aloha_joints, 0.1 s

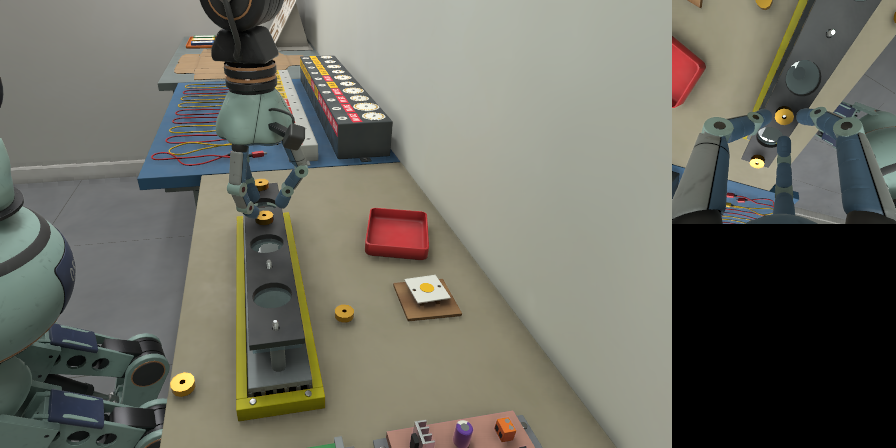R joints 35 10 120 9 42 160, 312 -226 122, 1 -1 -100, -93 36 -1, 33, tips 0 -24 147, 22 13 146, -21 12 147. Torso joints 197. Base. Camera 142 -744 414, 41 75 -52, 88 -47 1
[0.608, 0.169, 2.087, 0.154, 0.733, 2.791, 0.24, 0.000, -0.024, 0.147, 0.022, 0.013, 0.146, -0.021, 0.012, 0.147, 0.197, 0.000, 0.000, 0.000]

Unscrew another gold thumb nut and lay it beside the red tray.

[0.605, 0.176, 2.087, 0.153, 0.725, 2.907, 0.24, 0.000, -0.024, 0.147, 0.022, 0.012, 0.146, -0.021, 0.012, 0.147, 0.197, 0.000, 0.000, 0.000]
